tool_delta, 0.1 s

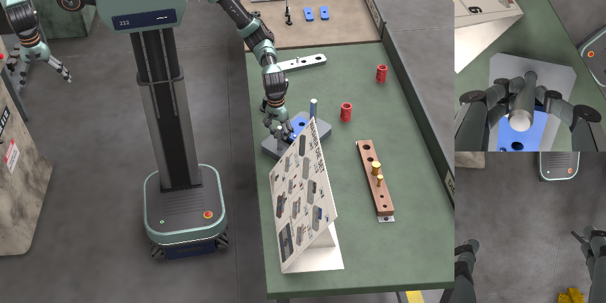R -661 999 1387, 0 100 0, 99 0 14, 126, tips 0 -75 146, 12 74 147, -12 74 147. L 95 1339 1433, 6 100 -8, -79 9 60, 11, tips 0 14 145, 12 -15 146, -12 -15 146. Base. Camera 2358, -5 70 71, 100 7 0

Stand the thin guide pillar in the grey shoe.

R500500500500500500500i500500500m500500500 L500500496500500500505t500503500i500497500m500497500 B500500500
